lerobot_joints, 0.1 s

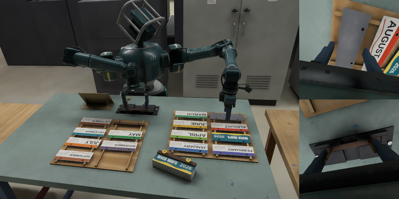R joints 127 29 -112 117 -62 74 97, 360 -80 43, 1 1 -100, -33 -94 -1, 110. L joints 119 47 -123 76 -68 84 -89, 537 351 34, 1 -1 -100, 94 -35 1, 70. Torso joints 247. Base. Camera 1411 -114 696, -86 9 -51, 14 99 -7
{"right_j1.pos": 126.7, "right_j2.pos": 29.0, "right_j3.pos": -112.4, "right_j4.pos": 116.9, "right_j5.pos": -62.4, "right_j6.pos": 73.8, "right_j7.pos": 97.0, "right_grip.pos": 100, "left_j1.pos": 119.4, "left_j2.pos": 47.2, "left_j3.pos": -123.4, "left_j4.pos": 75.6, "left_j5.pos": -68.1, "left_j6.pos": 84.2, "left_j7.pos": -89.1, "left_grip.pos": 64, "t1.pos": 246.8, "forward.pos": 0.0, "left.pos": 0.0, "turn_left.pos": 0.0}

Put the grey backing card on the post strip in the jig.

{"right_j1.pos": 127.3, "right_j2.pos": 29.1, "right_j3.pos": -111.7, "right_j4.pos": 116.5, "right_j5.pos": -61.5, "right_j6.pos": 74.7, "right_j7.pos": 96.6, "right_grip.pos": 100, "left_j1.pos": 118.5, "left_j2.pos": 47.4, "left_j3.pos": -123.5, "left_j4.pos": 76.2, "left_j5.pos": -68.5, "left_j6.pos": 83.1, "left_j7.pos": -88.6, "left_grip.pos": 45, "t1.pos": 246.8, "forward.pos": 0.0, "left.pos": 0.1, "turn_left.pos": 0.0}
